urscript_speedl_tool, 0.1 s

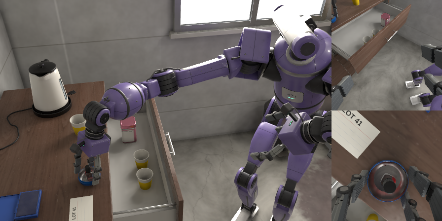R -280 864 808, -20 97 -16, -64 0 77, 73. L 294 655 747, -48 66 57, 58 -25 77, 128. Camera 1102, 0 59 81, 100 1 0

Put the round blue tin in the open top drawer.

speedl(in_tool([0.000, 0.000, 0.000, 0.00, 0.00, 0.00]), a=5) # right
rq_move(117) # right
speedl(in_tool([0.000, 0.000, 0.000, 0.00, 0.00, 0.00]), a=5) # left
rq_move(0) # left
